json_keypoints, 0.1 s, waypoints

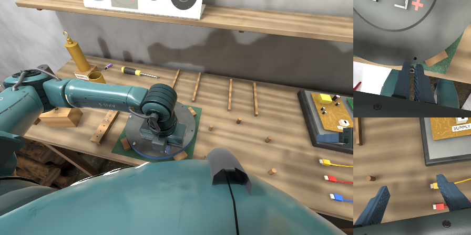R 412 -364 133, 49 4 -87, 9 -100 0, 76. L 302 102 70, -1 0 -100, -1 -100 0, 8. Base. Head 14 53. Camera 101 18 516, 58 15 -80, 24 -97 0
{"right": {"points": [352.9, -369.8, 237.1, 407.5, -316.4, 132.6, 416.2, -412.5, 132.6]}, "left": {"points": [302.8, 102.5, 189.8, 301.7, 88.3, 69.9, 302.0, 116.3, 69.8]}, "base": [0.0, 0.0, 0.000], "head": [0.243, 0.925]}

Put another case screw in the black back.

{"right": {"points": [352.9, -368.9, 237.3, 408.1, -316.2, 132.9, 415.6, -412.4, 132.9]}, "left": {"points": [302.1, 99.8, 185.6, 301.4, 89.4, 65.7, 301.5, 109.4, 65.6]}, "base": [-0.4, 0.1, 0.000]}
